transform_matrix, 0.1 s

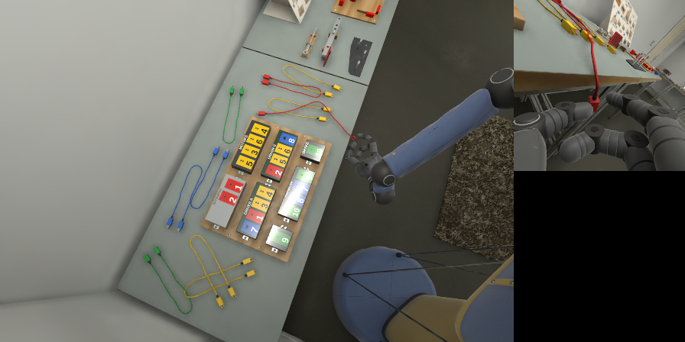R 673 -193 818, 85 -44 -29, -25 -81 53, 0, tips 0 -20 167, 15 19 178, -15 -25 119. Base. Camera 486 414 2005, 28 -16 -95, -62 -79 -5
matrix: 0.470 -0.247 0.848 0.673 0.375 -0.813 -0.445 -0.193 0.799 0.527 -0.289 0.818; gripper: 0.000; thumb: 0.000 -0.020 0.167; index: 0.015 0.019 0.178; middle: -0.015 -0.025 0.119
base: 0.000 0.000 0.000

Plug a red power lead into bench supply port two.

matrix: 0.460 -0.272 0.845 0.680 0.370 -0.806 -0.461 -0.191 0.807 0.525 -0.271 0.815; thumb: 0.000 -0.021 0.166; index: 0.015 0.018 0.177; middle: -0.015 -0.026 0.119
